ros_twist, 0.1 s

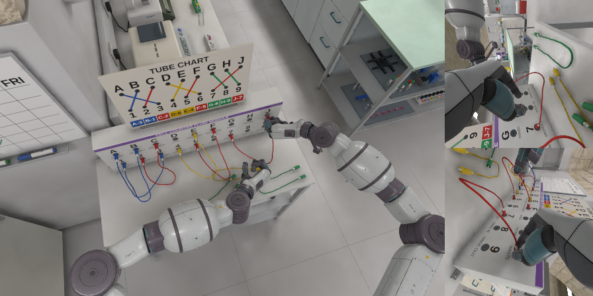R 945 -325 1044, 87 4 -49, -2 100 5, 0, tips 22 45 153, 24 72 155, 9 56 79. L 788 -184 1012, 86 -3 -51, 0 100 -6, 8, tips 21 -38 153, 23 -78 155, 8 -54 93. Base. Camera 427 47 2002, 42 -13 -90, -29 -96 0

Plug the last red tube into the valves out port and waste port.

right_twist: {linear: {x: 0.011, y: -0.003, z: -0.001}, angular: {x: 0.00, y: 0.00, z: 0.00}}
right_gripper: {position: 0.000}
right_thumb: {thumb_x: 0.000, thumb_y: 0.000, thumb_z: 0.000}
right_index: {index_x: 0.000, index_y: 0.000, index_z: 0.000}
right_middle: {middle_x: 0.000, middle_y: 0.000, middle_z: 0.000}
left_twist: {linear: {x: 0.000, y: 0.000, z: 0.000}, angular: {x: 0.00, y: 0.00, z: 0.00}}
left_gripper: {position: 0.008}
left_thumb: {thumb_x: 0.000, thumb_y: 0.000, thumb_z: 0.000}
left_index: {index_x: 0.000, index_y: 0.000, index_z: 0.000}
left_middle: {middle_x: 0.000, middle_y: 0.000, middle_z: 0.000}
cmd_vel: {linear: {x: 0.000, y: 0.000}, angular: {z: 0.00}}
